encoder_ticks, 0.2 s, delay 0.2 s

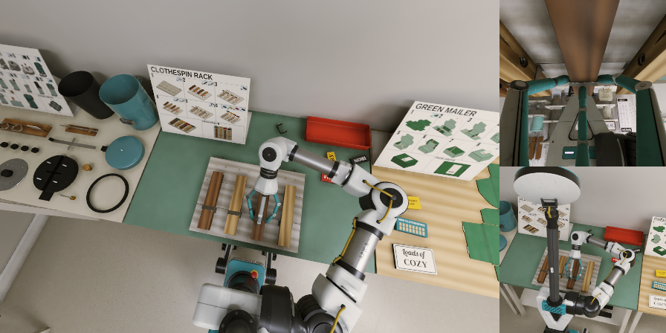R joints 114 29 -98 102 -42 98 15, 348 -17 880, -71 0 -71, -37 -85 37, 35, tips 0 -34 200, 31 19 199, -1 1 198. Torso joints 151. Base. Camera 282 5 1633, 35 7 -93, 18 -98 0
3341,2379,933,3206,1571,3167,2218,35,0,-34,200,31,19,199,-1,1,198,151,0,0,2048

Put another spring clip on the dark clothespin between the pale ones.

3340,2379,932,3207,1571,3166,2218,46,0,-41,200,37,22,199,-10,6,198,151,0,0,2048
